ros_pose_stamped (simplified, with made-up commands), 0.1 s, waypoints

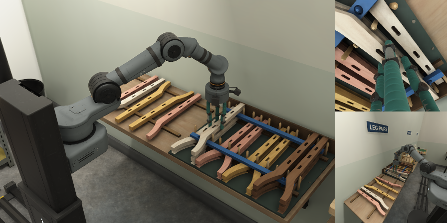R 635 -213 76, 0 0 -100, -2 100 0, 43. Base. Camera -530 -1069 1159, 58 58 -57, 68 -73 -5
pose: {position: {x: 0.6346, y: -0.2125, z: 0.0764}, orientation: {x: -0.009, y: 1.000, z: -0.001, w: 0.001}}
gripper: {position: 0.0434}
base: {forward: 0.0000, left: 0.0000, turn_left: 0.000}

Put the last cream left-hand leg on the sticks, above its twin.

pose: {position: {x: 0.6347, y: -0.2125, z: 0.0764}, orientation: {x: -0.011, y: 1.000, z: 0.001, w: -0.002}}
gripper: {position: 0.0537}
base: {forward: 0.0000, left: 0.0004, turn_left: 0.000}
